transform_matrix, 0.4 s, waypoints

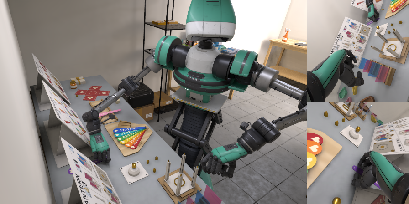R 540 -227 -1, 0 2 -100, 39 92 2, 16, tips 17 25 106, 17 69 108, 6 44 74, -10 40 66, -22 39 60. L 513 279 202, 30 4 -95, -49 86 -12, 19, tips 16 -23 106, 17 -71 108, 7 -43 74, -10 -40 66, -22 -39 59. Base. Camera 1047 344 747, -74 -46 -49, -55 83 6
right matrix: -0.921 0.391 0.004 0.540 0.391 0.920 0.015 -0.227 0.002 0.016 -1.000 -0.001; gripper: 0.016; thumb: 0.017 0.025 0.106; index: 0.017 0.069 0.108; middle: 0.006 0.044 0.074; ring: -0.010 0.040 0.066; little: -0.022 0.039 0.060
left matrix: -0.817 -0.490 0.304 0.513 -0.503 0.863 0.038 0.279 -0.281 -0.122 -0.952 0.202; gripper: 0.019; thumb: 0.016 -0.023 0.106; index: 0.017 -0.071 0.108; middle: 0.007 -0.043 0.074; ring: -0.010 -0.040 0.066; little: -0.022 -0.039 0.059
base: 0.000 0.000 0.000

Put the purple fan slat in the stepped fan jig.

right matrix: -0.921 0.390 0.004 0.541 0.390 0.920 0.015 -0.227 0.002 0.016 -1.000 -0.004; gripper: 0.017; index: 0.017 0.069 0.107; ring: -0.010 0.040 0.065; little: -0.021 0.039 0.059
left gripper: 0.020; index: 0.017 -0.071 0.107; middle: 0.007 -0.044 0.073; little: -0.021 -0.039 0.059
